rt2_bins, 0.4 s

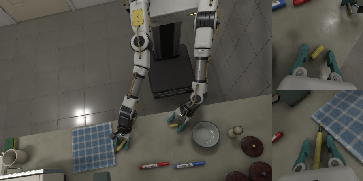R 715 -384 16, 65 -37 -66, -49 -87 0, 42. L 657 -106 16, 41 -62 -67, -84 -55 0, 50. Camera 854 -178 992, -39 -9 -92, 13 98 -15

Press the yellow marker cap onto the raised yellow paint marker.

0 128 128 128 127 129 128 249 128 128 128 128 128 128 220
